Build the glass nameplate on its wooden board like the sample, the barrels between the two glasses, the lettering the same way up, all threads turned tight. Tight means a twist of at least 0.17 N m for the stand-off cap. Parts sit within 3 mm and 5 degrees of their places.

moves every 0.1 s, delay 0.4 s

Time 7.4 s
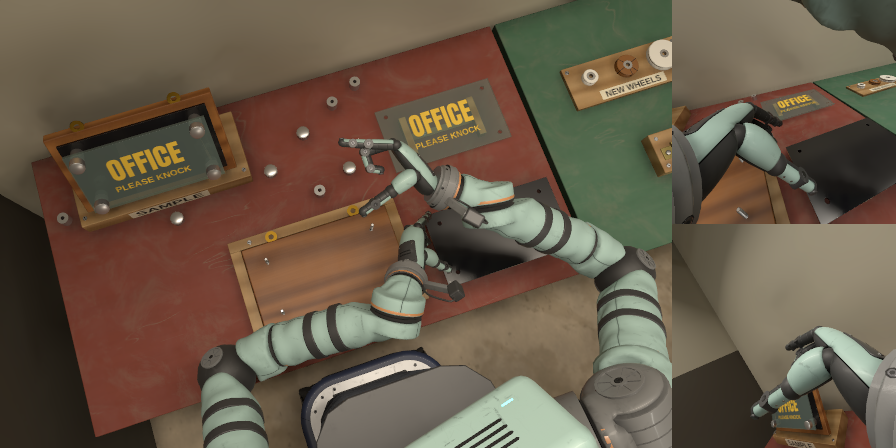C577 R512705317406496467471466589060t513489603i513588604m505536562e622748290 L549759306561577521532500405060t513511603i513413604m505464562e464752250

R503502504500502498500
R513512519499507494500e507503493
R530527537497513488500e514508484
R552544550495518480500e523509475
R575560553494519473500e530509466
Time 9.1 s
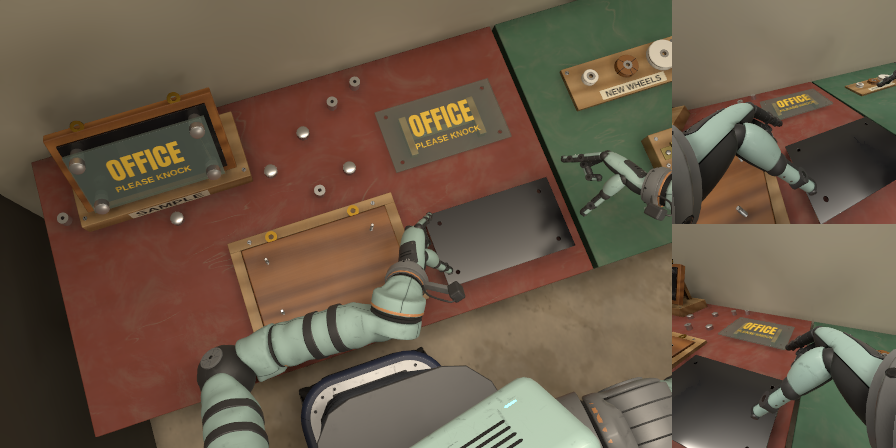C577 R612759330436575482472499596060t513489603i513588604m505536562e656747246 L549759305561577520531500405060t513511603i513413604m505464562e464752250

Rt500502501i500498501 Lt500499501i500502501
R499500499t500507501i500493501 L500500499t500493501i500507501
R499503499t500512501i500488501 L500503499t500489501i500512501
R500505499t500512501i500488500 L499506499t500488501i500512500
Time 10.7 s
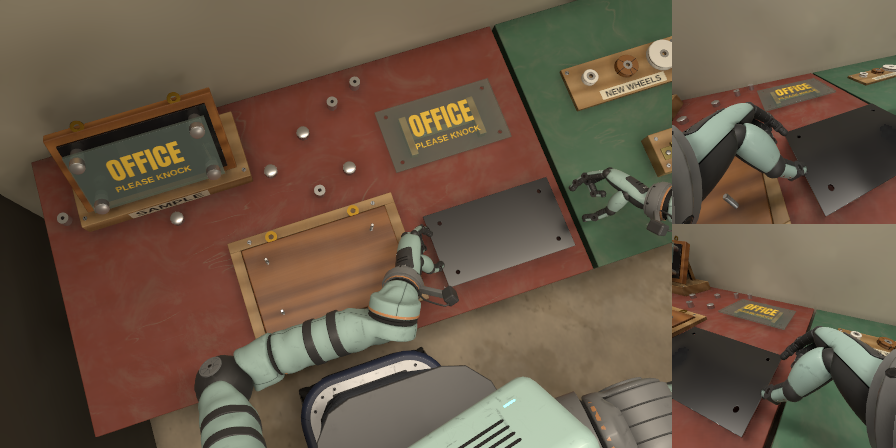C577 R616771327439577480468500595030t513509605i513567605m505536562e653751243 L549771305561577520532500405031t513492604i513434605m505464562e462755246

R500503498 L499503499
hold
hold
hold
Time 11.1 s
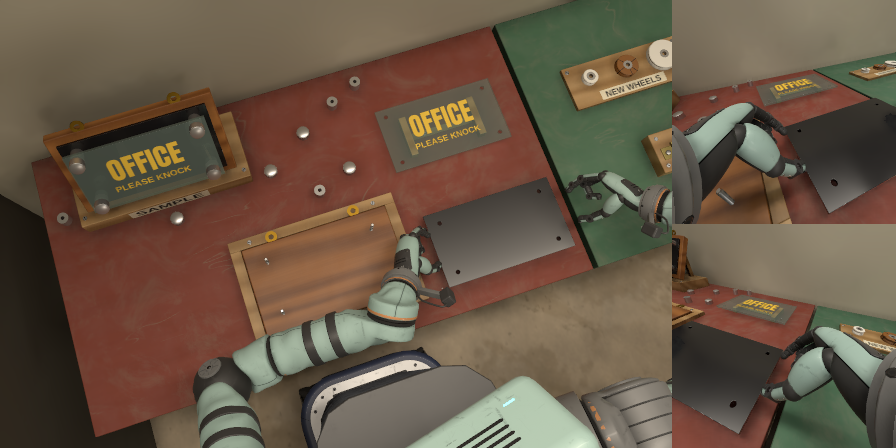C577 R616775327439577480468500595029t513511605i513568605m505536562e651753242 L549775305561577520532500405028t513489604i513433605m505464562e462755245

hold
hold
R499497498 L499498498
L499497497
R499497499
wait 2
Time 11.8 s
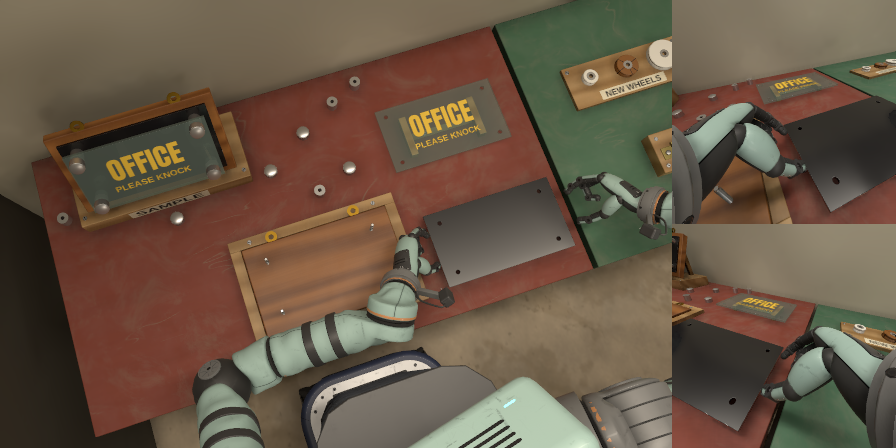C577 R616776327439577480468500595029t513511605i513568605m505536562e650754242 L549776305561577520532500405028t513489604i513432605m505464562e462755245

R498505499 L501505500
R497511499 L501511500
R497513499 L501513500
R497512499 L501513500
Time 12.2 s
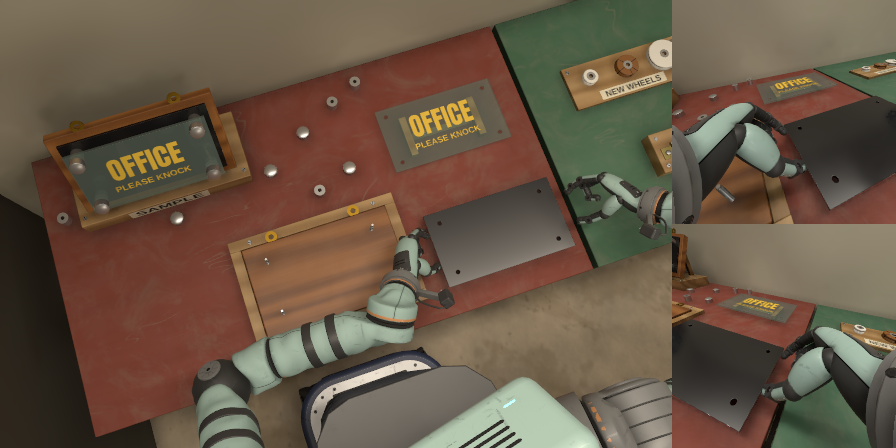C577 R616776327439577480468500595029t513511605i513568605m505536562e650754242 L549776305561577520532500405028t513489604i513432605m505464562e461756245

R497512499 L501512499
R497511499 L501511499e501500501
R496507498 L503507500
R495503497 L504503501
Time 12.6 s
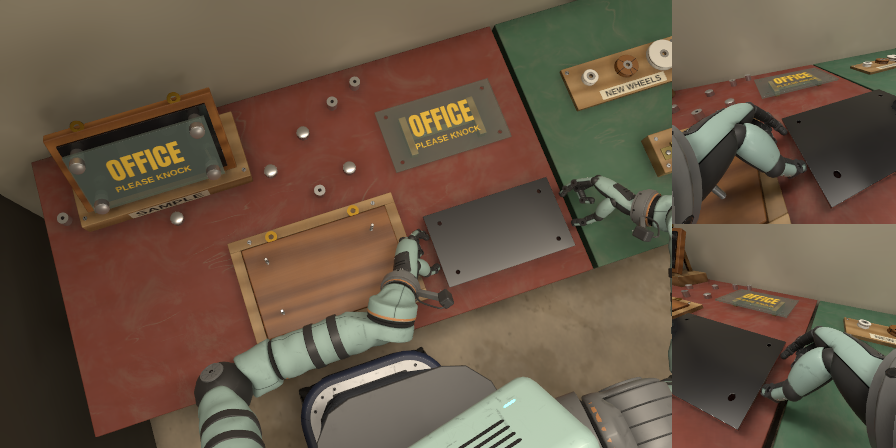C577 R615781327439577480469500595029t513511605i513568605m505536562e648756242 L549781305561577520531500405028t513489604i513432605m505464562e462757244

R494500497 L506500501
R493499497 L506499501
R495498498 L503498500
Lt501500500
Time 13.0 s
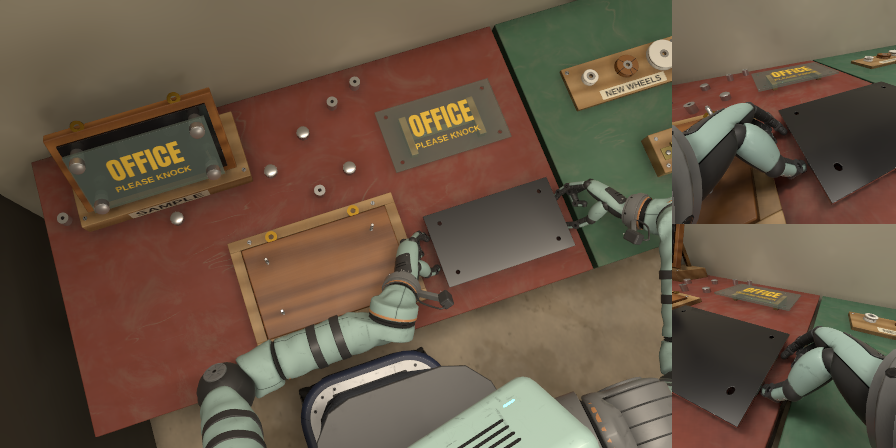C577 R614786327439577480468500595029t513511605i513568605m505536562e646758242 L551786306561577520532500405028t513489604i513432605m505464562e463757243

hold
R498498498 Lt502500500
Rt503500500
R499495499 L501496499t503500500
R499493499i501499501 L500493499
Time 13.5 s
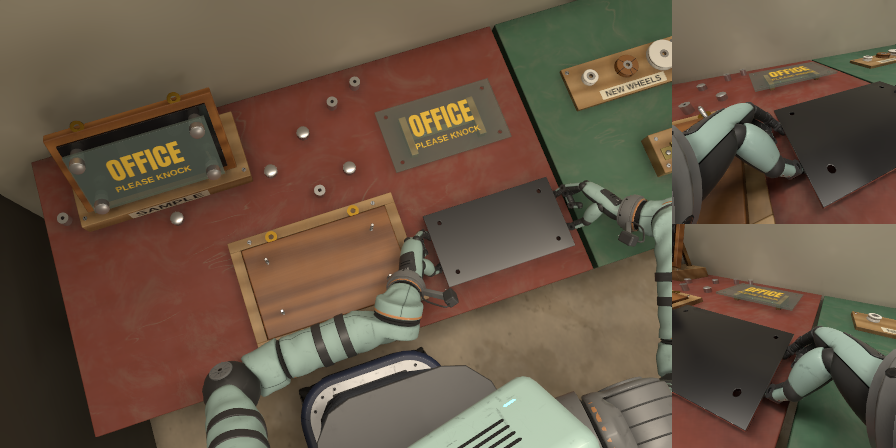C577 R612786326439577480469500595029t511511604i512568605m505536562e645758241 L552786306561577520532500405028t511489604i512432605m505464562e465757244

R499490499 L500489499
R499486498t503501500 L500486499i502501501
R498481498t503501500 L500481499
R498477498e506495502 L500476499t503500501e500494508
R495472498t504501500i502499500 L497472498
R489470497 L492470497
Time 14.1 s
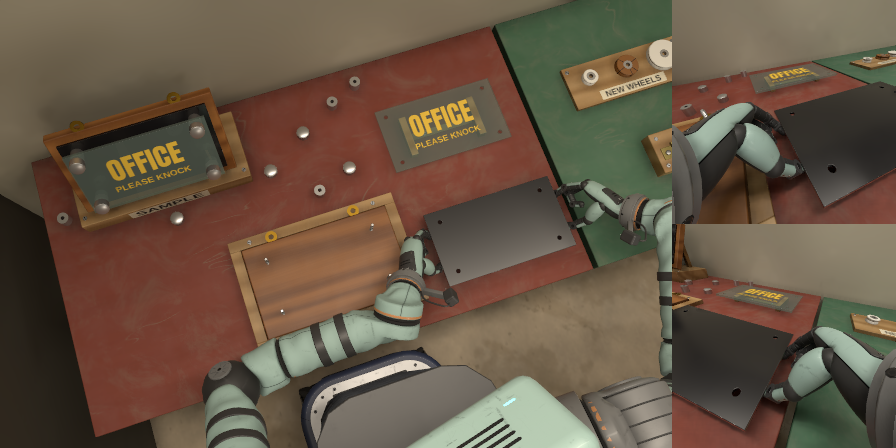C577 R612784326439577480469500595029t512511604i512568606m505536562e646757241 L552784306561577520532500405028t512489604i512432605m505464562e465757244

R476475493 L479475494t503500500i501501500
R464482490 L467482491e470493493
R457489489e491508501 L460490490e463491489
R455495489e487512502 L458496489e461491483
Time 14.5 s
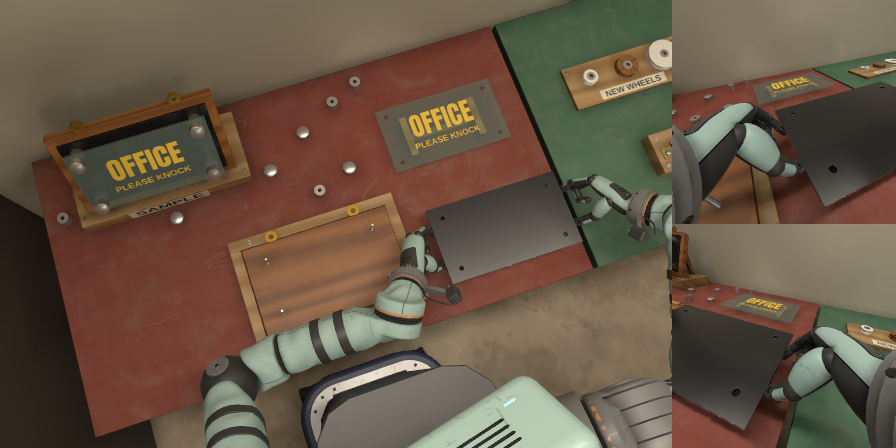C577 R612775326439577480469500595028t512511604i512568606m505536562e649755241 L551775306561577520532500405029t513489605i513432606m505464562e464756246

R454497489i501500499e486512503 L457498489t503499500e461489480
R455498488e485512504 L458497489i501500499
R455498488t503500501e483513505 L458497489
R455497488e481513507 L457498489t502499499
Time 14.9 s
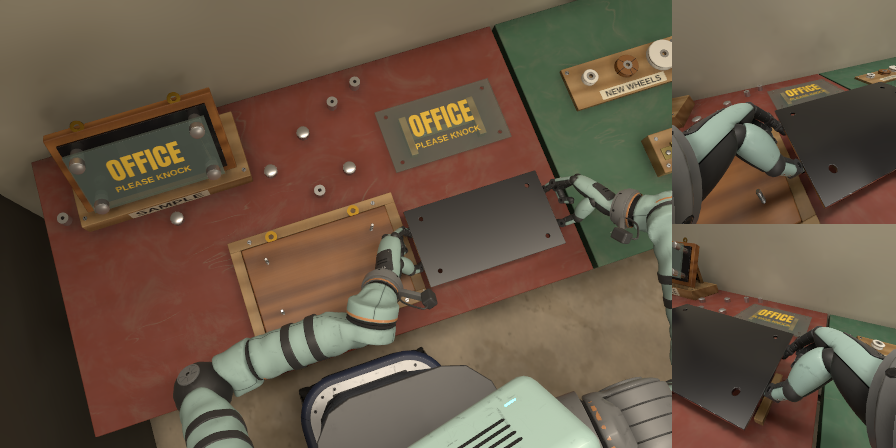C577 R599768323440577480469500595028t513511604i513568606m505536562e649755241 L538768303561577520532500405029t513490605i513433606m505464562e452753243

R454497488i500499501e479513508 L457498489
R454498489e476513509 L457498489
R455498489t503500500e474514510 L457498489
R455497488e472514509 L458498489
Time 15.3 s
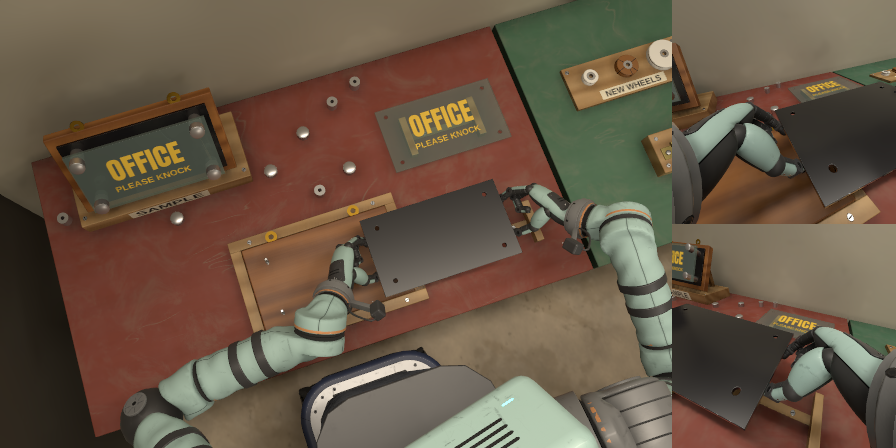C577 R579768319440577480469500595028t513511604i513568605m505536562e643760243 L519768299561577521532500405028t513489605i513433605m505464562e435747232

R458498489e471512508 L460497490t502500501i500501501
R461497490e471510507 L463497491t502501501
R465498490 L468498492
R470498491t503501499i501500500 L473498492
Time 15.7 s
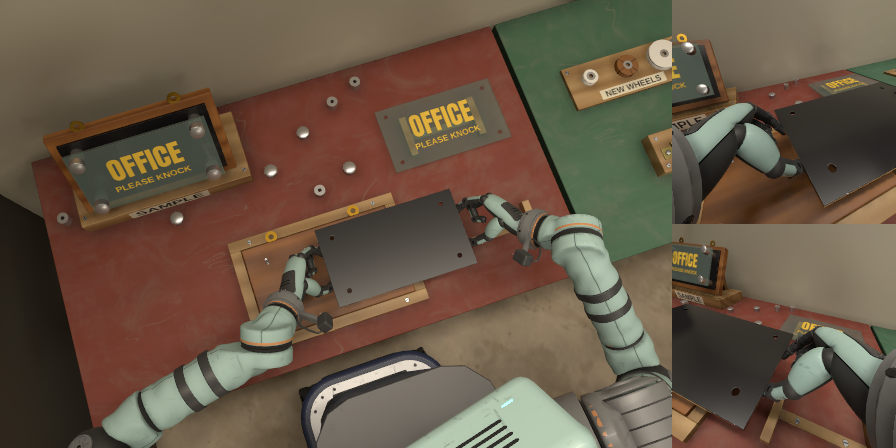C577 R560768314440577480469500595029t513511605i513567606m505536562e633766246 L500768294561577520532500405028t513488604i513432605m505464562e420736218

R476500493 L478499493
R481502495 L483502495i501500500
R485505496t502501500 L488505497
R489508496 L491508497t503499500
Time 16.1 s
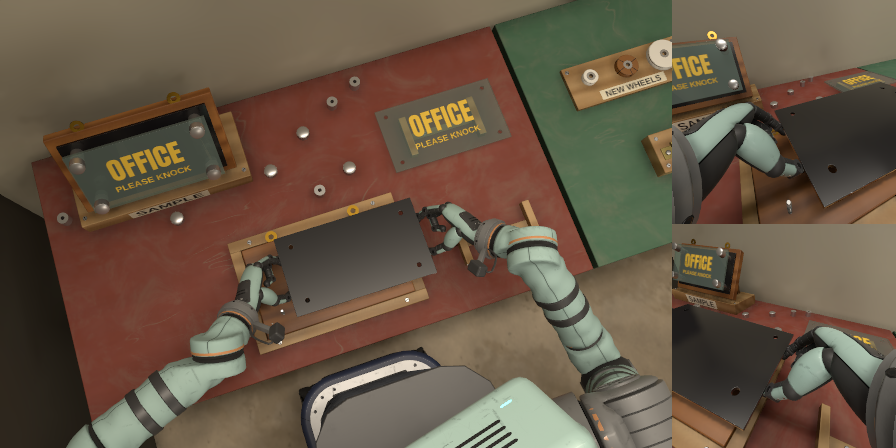C577 R543768310440577480469500595029t513510605i513567606m505536562e621770248 L483768290561576520532500405029t512489604i512433606m505464562e412723206

R494509497 L496508498
R497507498 L500506499
R499503499 L502503499
R500500499
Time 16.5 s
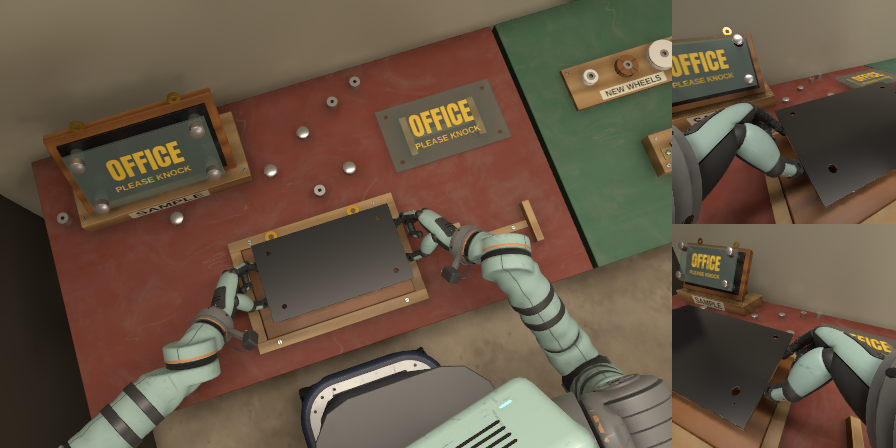C577 R534770308440577480469500595028t513511604i513568605m505536562e614772248 L474770288561577520532500405029t512490605i512433605m505464562e410717201

Rt502500500
hold
Ri500500499
R500501499 L503499499i502500500
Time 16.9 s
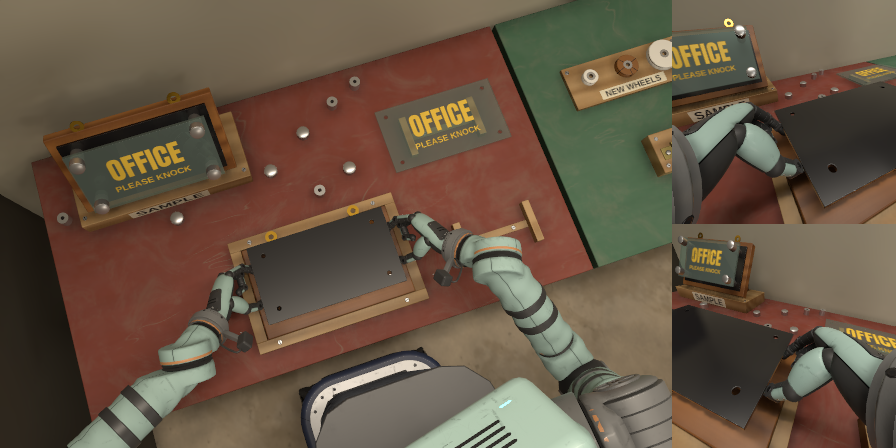C577 R532773308439577480469500595028t513511604i513568605m505536562e613773247 L472773288561577520532500405028t513489604i512432605m505464562e411719200

R501503499 L503501498
R501503498500499500500t502500501 L504503498
R501503498 L504503498500499500500
R501504499i501500501 L503502499
R500504499 L503503499t502500500
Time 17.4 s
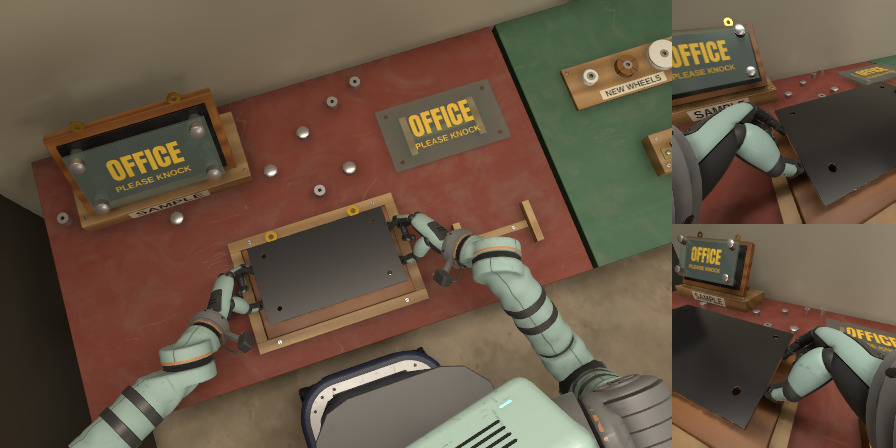C577 R533774308439577480469500595028t513511604i512567605m505536562e613773246 L472774288561577520532500405028t513489604i513432605m505464562e411719200

R500504498 L503504499i500501500
R500505498 L502504499
R500507499 L502506500
R500507499t502500500 L502507500t501500500
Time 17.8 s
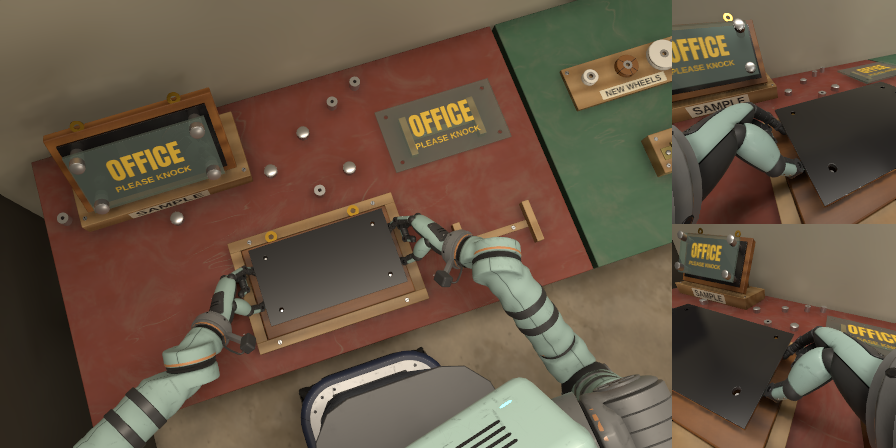C577 R533776307440577479468500595029t512511605i512568605m505536562e614772245 L473776287561577521533500405028t513489604i514432605m505464562e411721199

R500506499 L502505499
R500505499 L502504499
R500502498i501499500
Rt502500499 Li500501500
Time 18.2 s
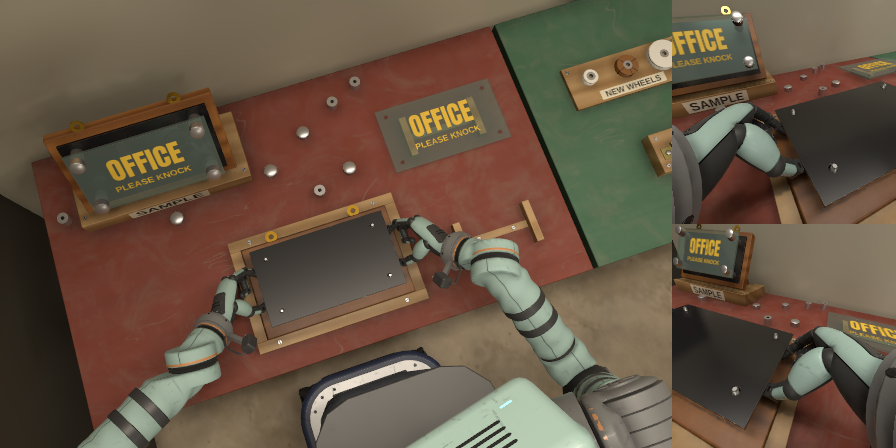C577 R533780307440577479468500595028t512511605i512568605m505536562e615773244 L473780287561577521533500405028t513489604i513432605m505464562e412724199

Rt502500499
hold
Rt502498500i501501500 Lt501502500i500498500
R502498500i501502500 L500498499
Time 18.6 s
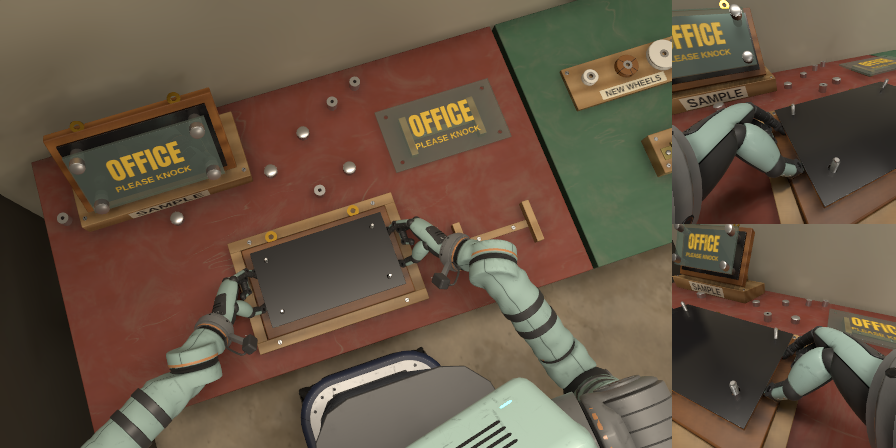C577 R533782307440577479468500595028t513511605i513568605m505536562e615773243 L473782287561577521533500405028t513489604i513433605m505464562e413726199

R505498501 L497498498
R507498501t502498500 L495498497i500498500
R507498501i501501500 L495497497t501502500
R506497501i500501500 L495496498
R507494501t499500500i499500500 L495493498t501500500
R508486502e502499505 L494485497t499499500
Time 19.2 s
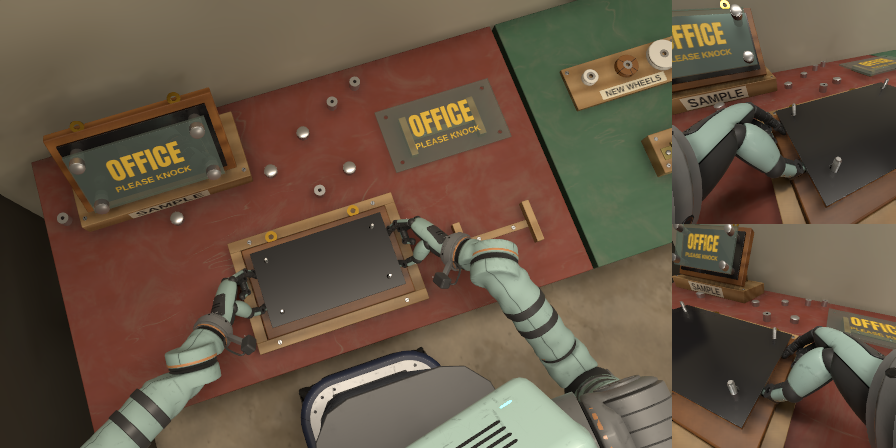C577 R534782308440577479468500595030t513510604i513569605m505536562e616772243 L472782287561577521533500405030t513490604i513431605m505464562e413725198

R508477502t498501500 L494477497
R509470502 L492470496
R510467502 L492466496
R508472502 L494471497
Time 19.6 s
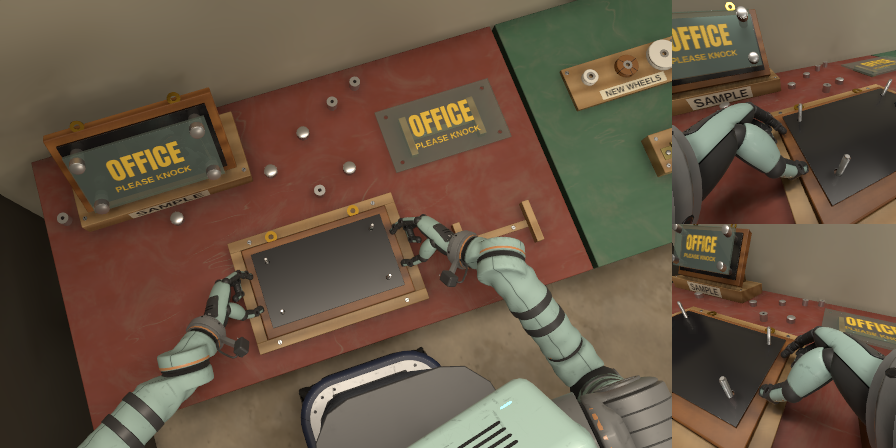C577 R537781308440577479468500595032t515509604i513570605m505536562e618772244 L469781286561577521533500405032t514492604i512430605m505464562e412722197

R506480501 L497480498
R503489501 L499489499
R501496500
hold
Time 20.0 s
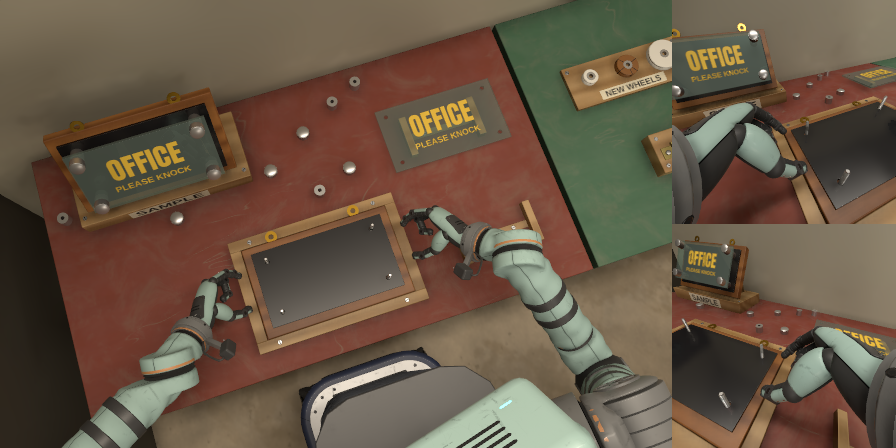C577 R540769310440577479468500595031t513509604i513569605m505536562e620770250 L466769285561577521533500406031t513491604i512430605m505464562e409710195

hold
hold
hold
hold
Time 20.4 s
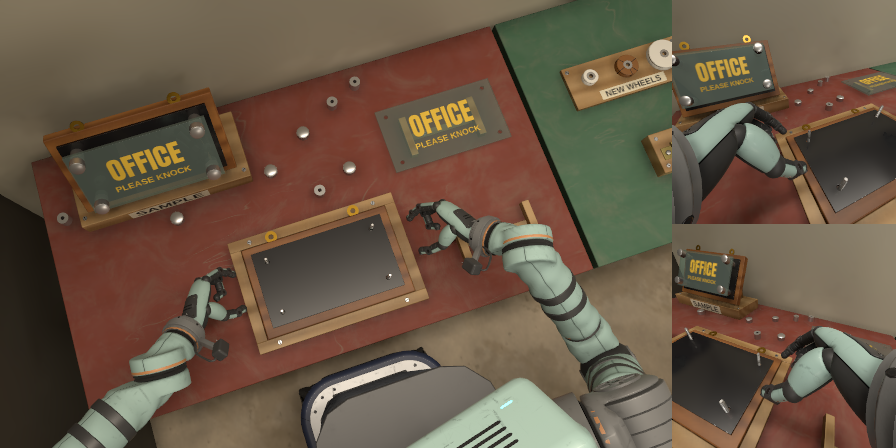C577 R542764310440577479468500595031t513509604i513569605m505536562e622769254 L464763284561577521533500405031t513491604i512430605m505464562e408704195

R502499500 L502499499
hold
R501499499
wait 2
R498499508500502500500t500501500i500499500
R494500517500504501500
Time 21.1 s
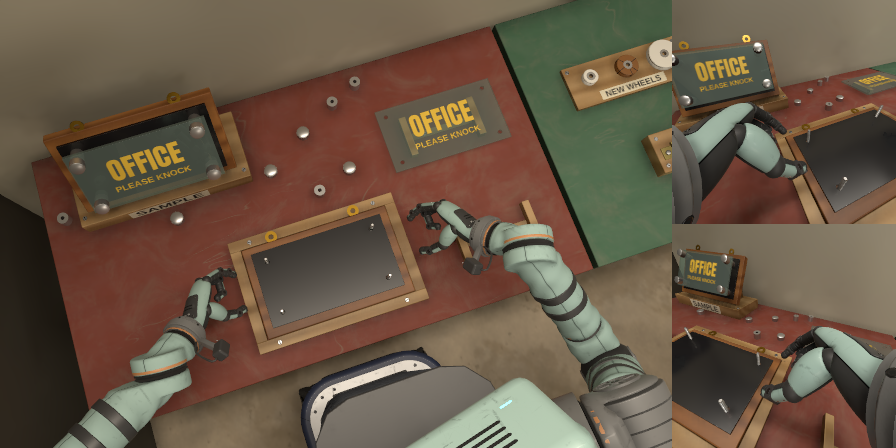C577 R542764310440577479468500595031t513509604i513569605m505536562e622769253 L465764284561577521533500405031t513491604i512430605m505464562e408705195

R490502526500506501500e480503512
R487502534500508501500
R485502540501509501500
R484503543501510502500
R483503543501511502500
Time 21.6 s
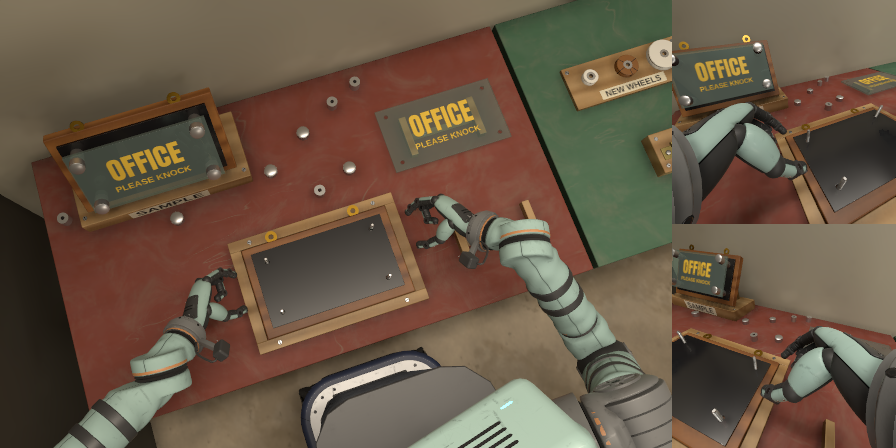C577 R540764314439577481471500596030t513510604i513569605m505536562e620769256 L465764284561577521533500405031t513491604i512430605m505464562e408705195

R483502544501511501500 L501498499
R483502544501511501500
R483503544500511502500e478488526
R483503544501511502500e483484529
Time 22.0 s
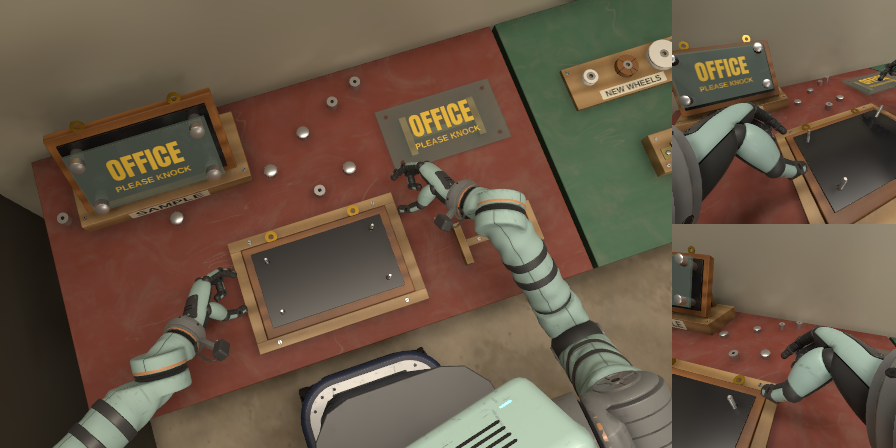C577 R533766332435575489483500599030t513510604i513569605m505536562e609769264 L465764284561577521533500405031t513491604i512430605m505464562e408705195

R484503544501511501500e479483527
R485503542501512502500e479482525
R486505539501513502500e481481524
R489512532501509501500e484483519
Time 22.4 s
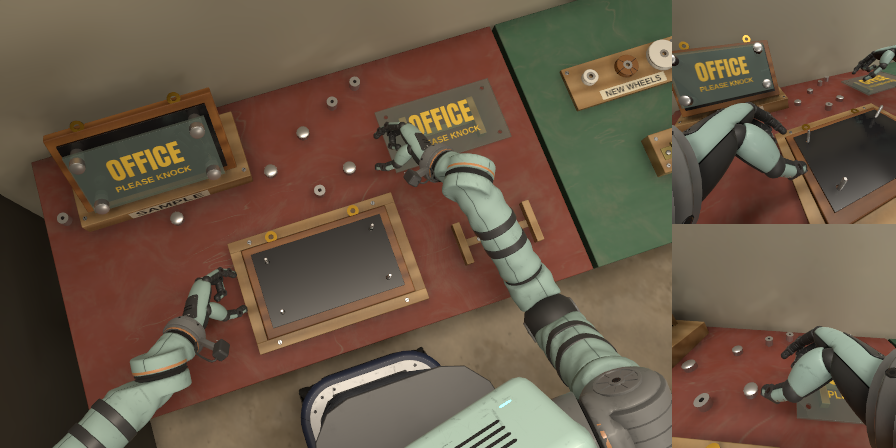C577 R525768352433574499499501600030t513510604i513569605m505536562e597765275 L465764284561577521533500405031t513491604i512430605m505464562e408705195

R492517523
R496517513
R500514505
R502507500
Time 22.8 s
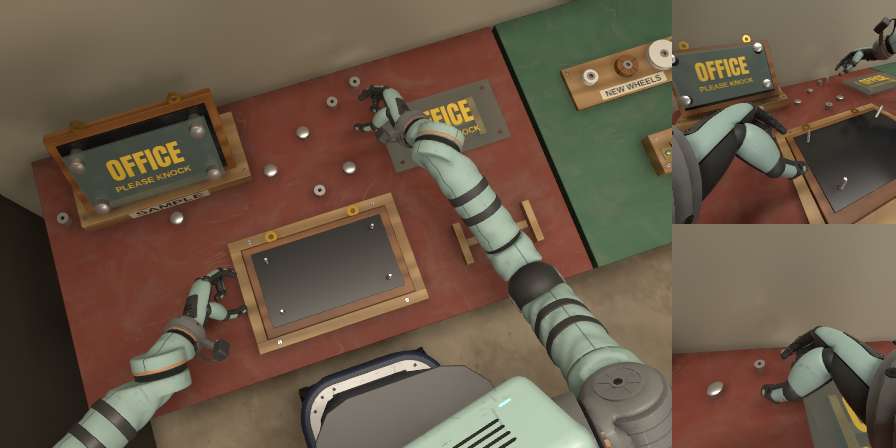C577 R517771371432572511516501599030t513510604i513569605m505536562e589757286 L465764284561577521533500405031t513491604i512430605m505464562e408705195

R502502499500501500500
hold
hold
R488504502t500503500i500497500e493490508
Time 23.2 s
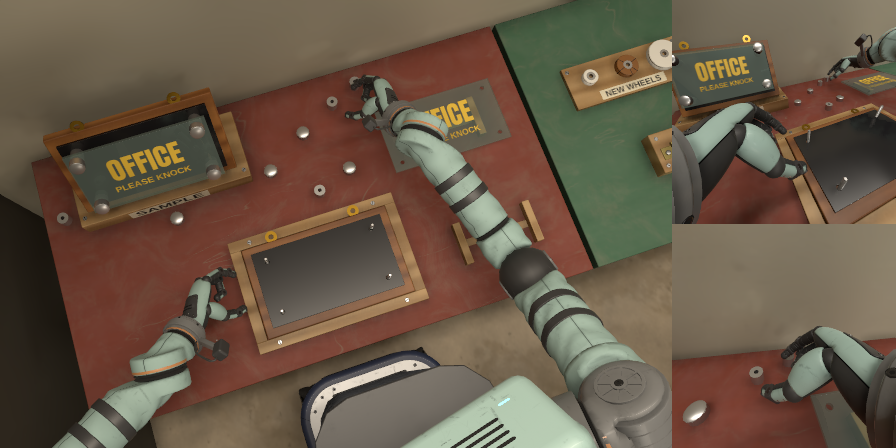C577 R514778378432572513519500598030t513510604i513569605m505536562e585753290 L465764284561577521533500405031t513491604i512430605m505464562e408705194

R476510504t500505500i500495500e484484512
R480509504t500505500i500495500e482487509
R488504502t500504500i500495500e487492504
R495502500t500501500i500499500e493495502
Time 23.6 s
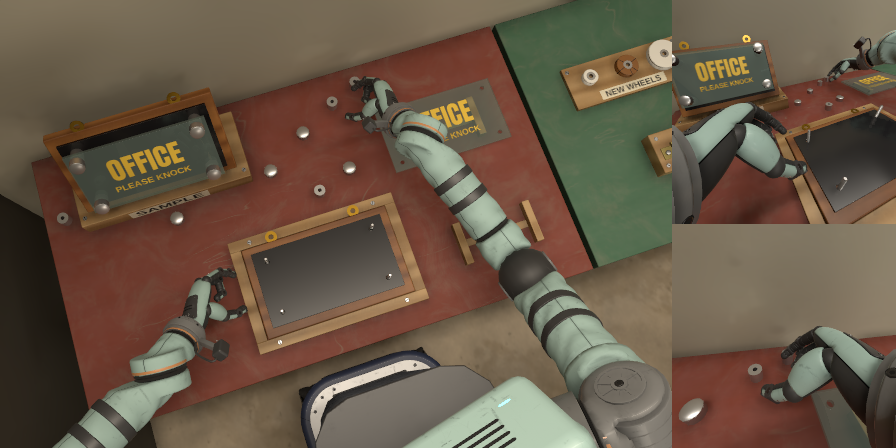C577 R514779378432572513519500598030t513510604i513569605m505536562e585754290 L465764284561577521533500405031t513491604i512430605m505464562e408705194

R500503499t500507499i501492499m500500499e496497501
R502502499t500501500i500498500m500501500e498498500
Rt500506499i500493499e499498501
Rt501516497i502484496m500500498
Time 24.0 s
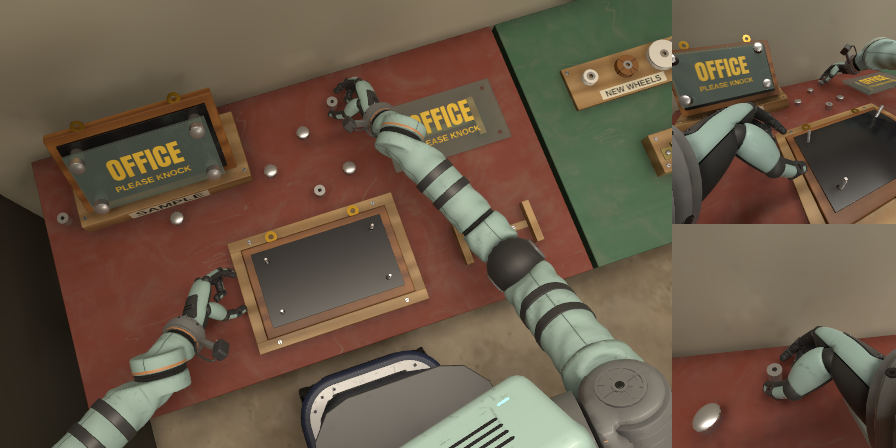C577 R506783380432572513519500598022t513515604i513563605m505536562e579749293 L465764284561576521533500405031t513491604i512430605m505464562e408705195

Rt500499501i500502501m500500501
Rt499496501i499503501m500500501
R501500499t499498500i499501500m500500501
R501501499t500506499i500493498m500500497
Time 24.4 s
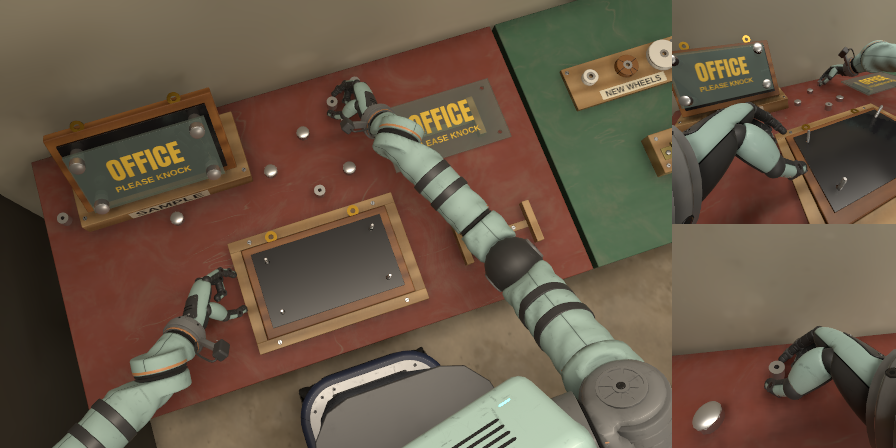C577 R505785380432572513519500598017t513518604i513559605m505537562e578748293 L465763284561577521533500405031t513491604i512430605m505464562e408705194

R501500499
Rt500502501i500499501m500500501
Ri500502501
Rt500504499i500497499m500499500
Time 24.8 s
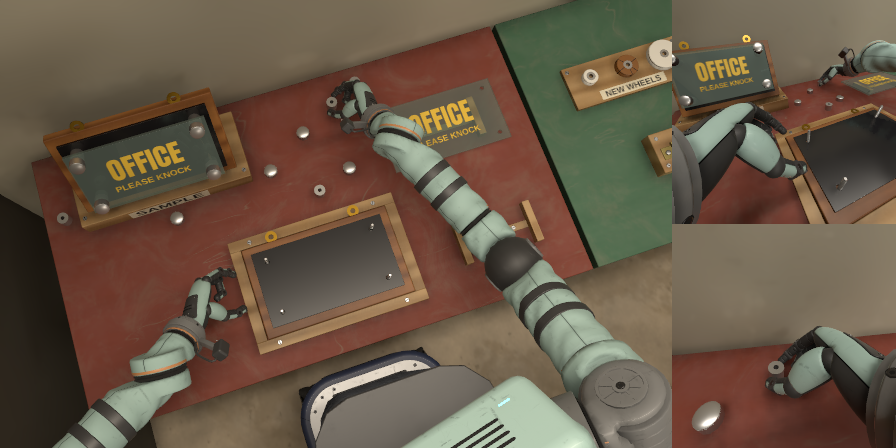C577 R505785380432572513519500598014t513520604i513557605m505537562e578748293 L465764284561577521533500405031t513491604i512430605m505464562e408705194

Rm500500497
Rt500506499i500494499
Ri501495499m500500497
Rm500500497
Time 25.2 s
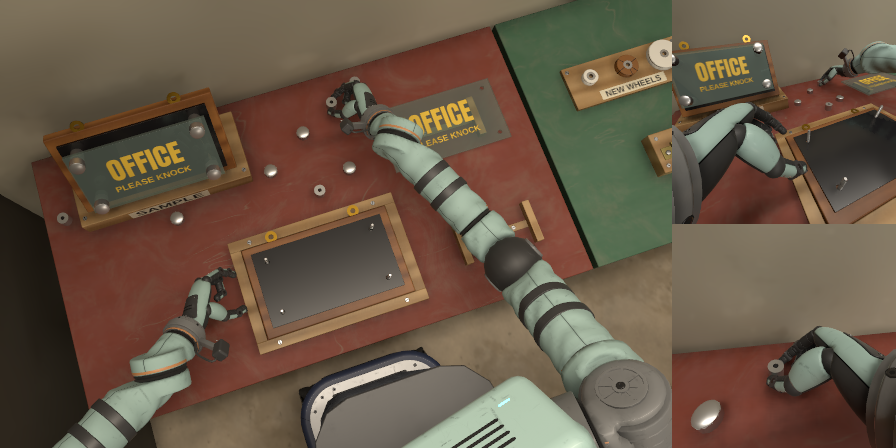C577 R505786380432572513519500598010t513523604i513554605m505537562e578748293 L465764284561577521533500405031t513491604i512430605m505464562e408705194

Rt501506499i501495499
R501497499m500500497
hold
Ri501493498m500501498
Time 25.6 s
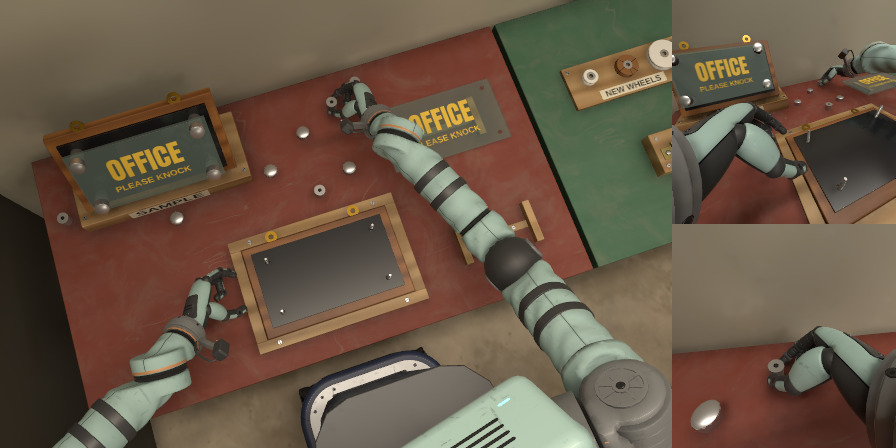C577 R505786380432572513519500598008t513525604i513553605m505537559e578748293 L465764284561576521533500405031t513491604i512430605m505464562e408705194

hold
hold
R502491499501499501500
R502483498501498501500
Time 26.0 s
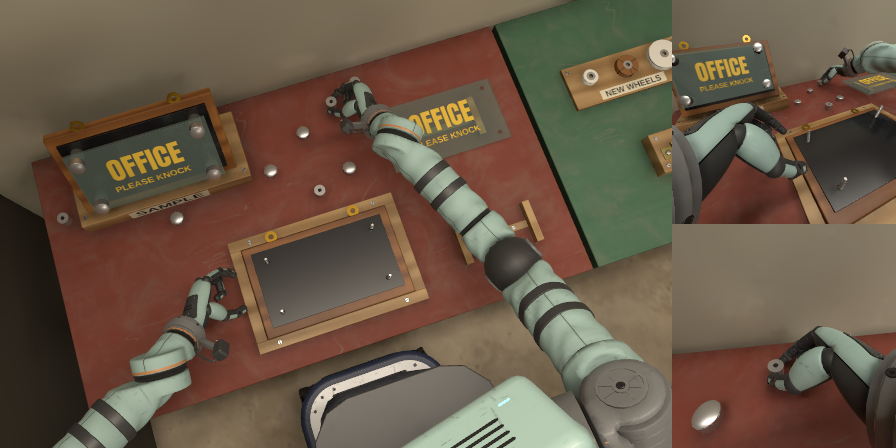C577 R505785380432572513519500598007t513525604i513553605m505537555e578748293 L465764284561576521533500405031t513491604i512430605m505464562e408705194

R503473494500496500500
R504466489500493500500
R507470479500490500500
R511479468500487500500
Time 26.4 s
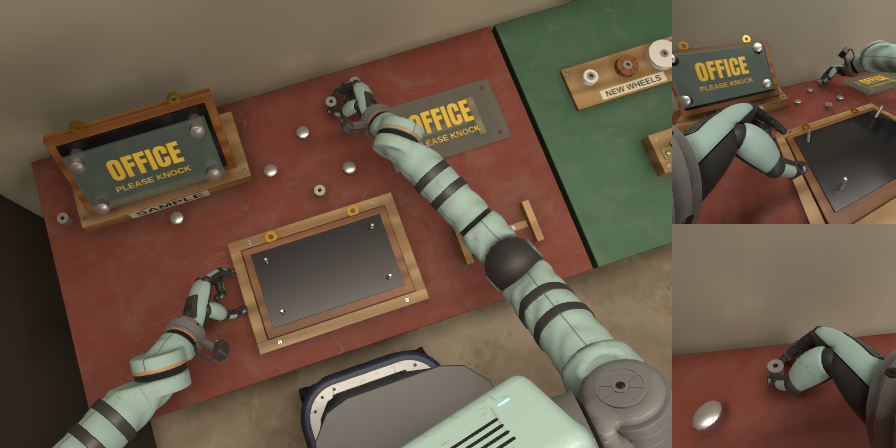C577 R505784380432572513519500598008t513525604i513553605m505537554e579748293 L465764284561576521533500405031t513491604i512430605m505464562e408705194

R514488459500486500500
R515494452500486500500e535515485
R515496450499486501500
R515496450499486501500
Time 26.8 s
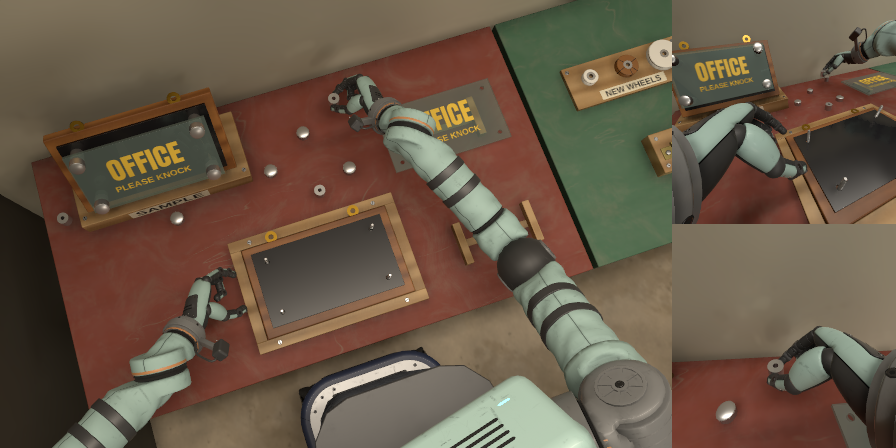C577 R507772374431572507509499600008t513525605i513553605m505538554e585751293 L465764284561576521532500405031t513491604i512430605m505464562e408705194

R515496450499486500500
R515497449499485500500
R516497449500485500500
R516496450500486500500
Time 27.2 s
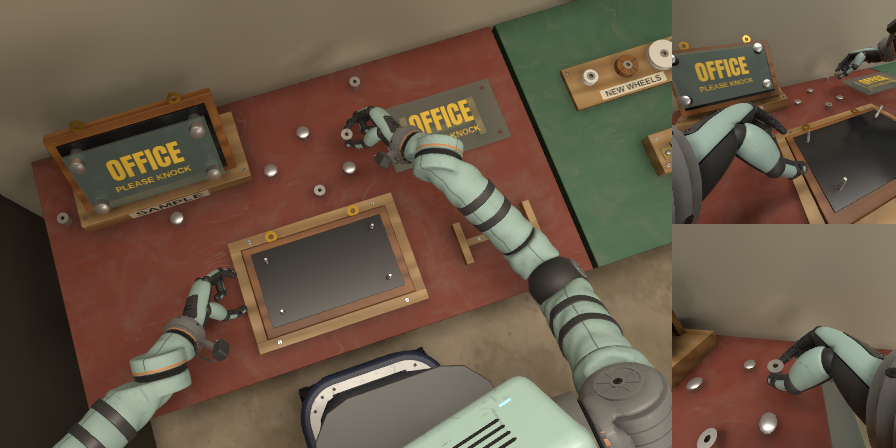C577 R513769354431572493489499599008t513525605i513553605m505538554e600758286 L465763284561576521532500405031t513491604i512430605m505464562e408705194

R515496450499486500500
R514497450499486501500
R515497450499486501500
R514497452499485500500
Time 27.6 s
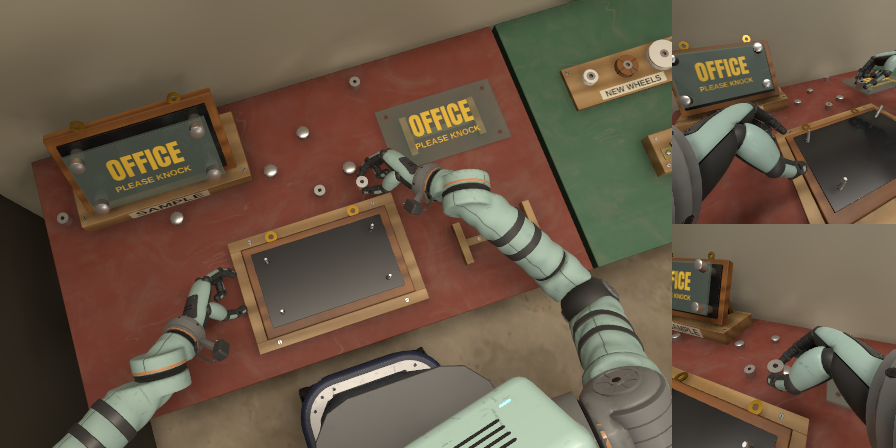C577 R520768332434572479468499595008t513525605i513553605m505538554e614761278 L465764284561576521532500405031t513491604i512430605m505464562e408705195

R512499460499487500500
R509501470499490500500e513497490
R506505480e507501489
R504508487
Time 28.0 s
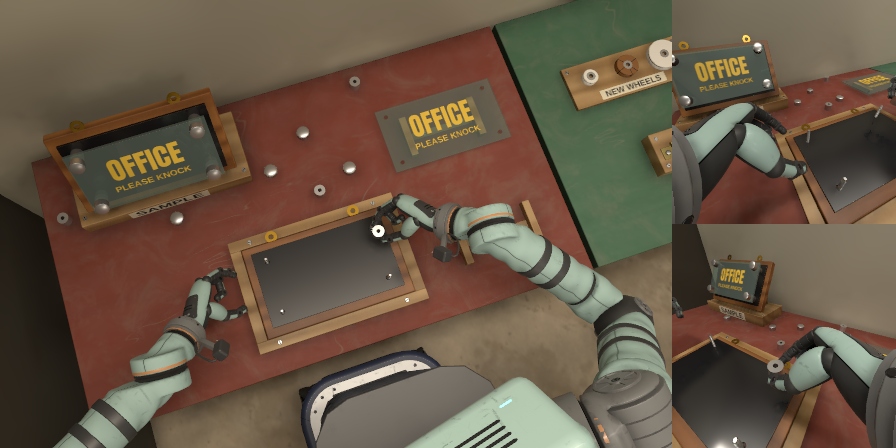C577 R527767309440572466450498587008t513525605i513553605m505538554e627760271 L465764284561576521532500405031t513491604i512430605m505464562e408705195

hold
R501500498500499500500
hold
hold
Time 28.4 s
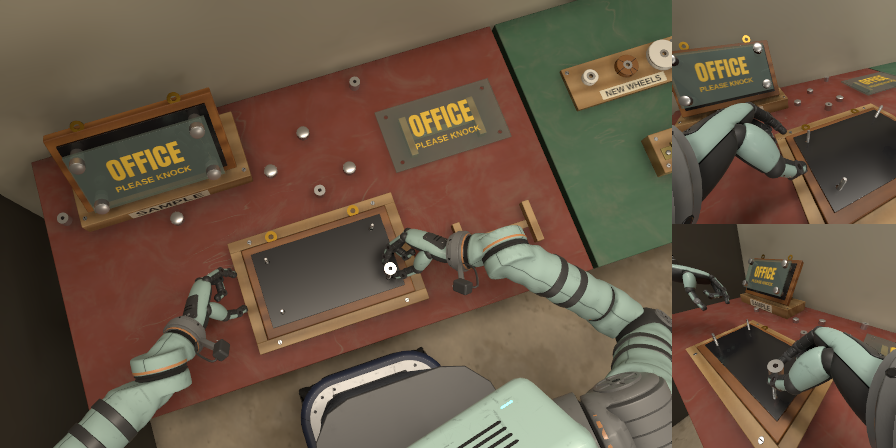C577 R531768295445572458438499578008t513525605i513553605m505538554e634759266 L465763284561577521533500405031t513491604i512430605m505464562e408705195

hold
hold
hold
R501499500
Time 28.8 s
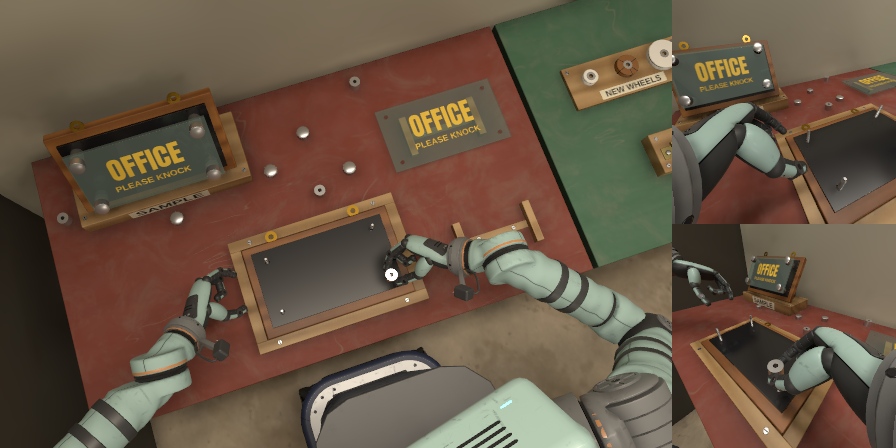C577 R531769294446572457437499578008t513525605i513553605m505538554e634759265 L465764284561577521533500405031t513491604i512430605m505464562e408705195

hold
hold
R500499499
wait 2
R501500500499500500500
R501501501498500500500
R501501501498500500500
R501501500498500500500t501507498i500494499
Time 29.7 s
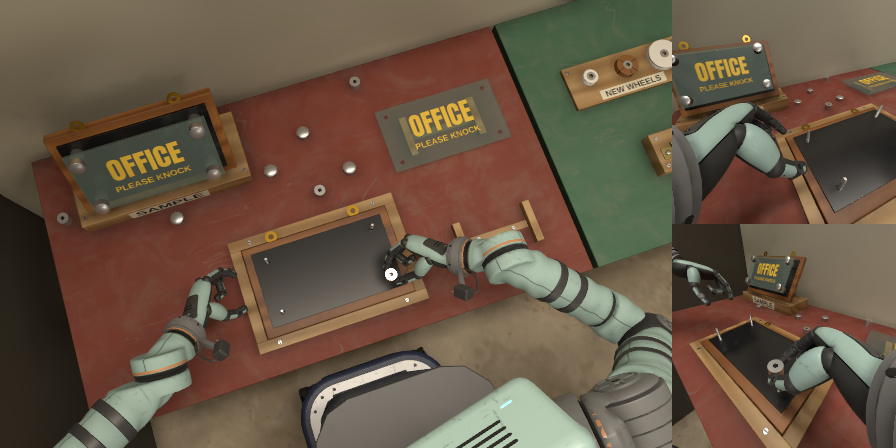C577 R531769294446572457437499578008t513525605i513553605m505538554e634759265 L465764284561577521533500405031t513491604i512430605m505464562e408705195

R501502500
R501503500
R500504499
R500505499
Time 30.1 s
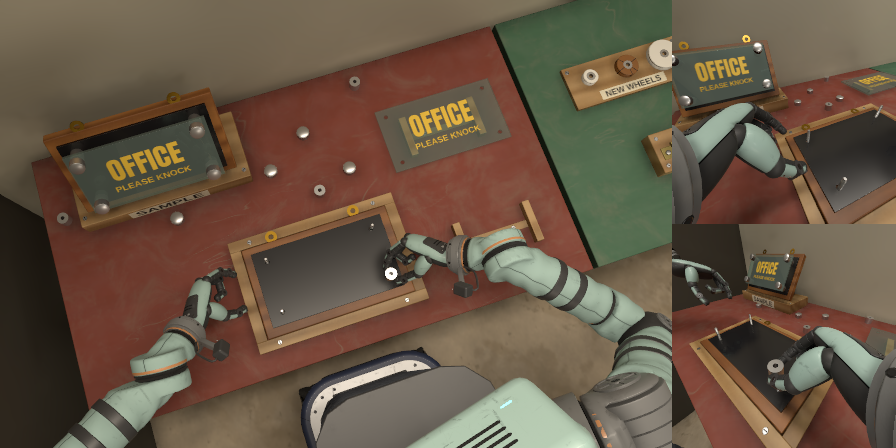C577 R531770294446571455437501578008t513525605i513553605m505538554e634759265 L465764284561577521533500405031t513491604i512430605m505464562e408705195

R501507499
R501510499
R501511499
R501510500
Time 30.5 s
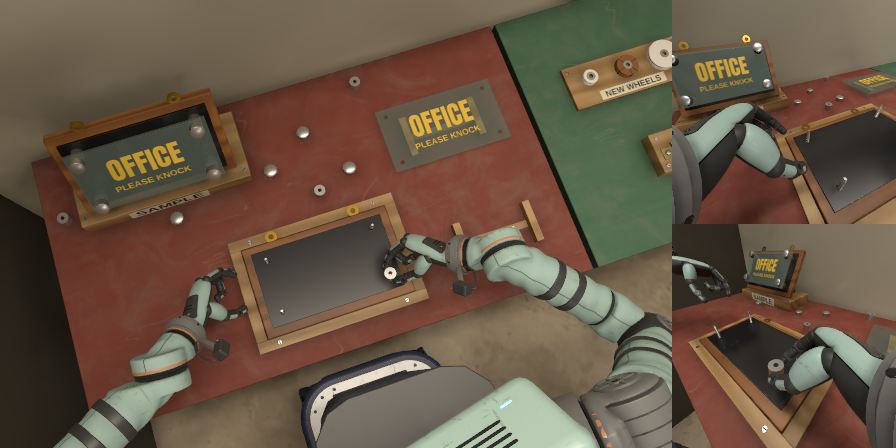C577 R531772294446571454437502578007t513526604i513554606m505537554e634759264 L465764284561577521533500405031t513491604i512430605m505464562e408705195

R500508500
R500504499
hold
hold
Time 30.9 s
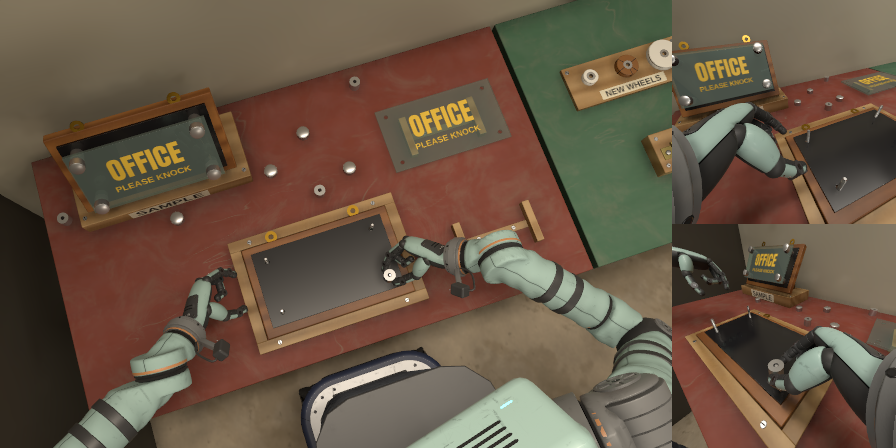C577 R531777294446571454437502578007t513525604i513553605m505537554e634760262 L465764284561577521533500405031t513491604i512430605m505464562e408705195

hold
R500499499t500503499i500497499 L495499501500499501500t500499500i500501500
R500500499t501500500i500499500 L489499503500497501500
Rt500499500i500501500 L482500505500494501500
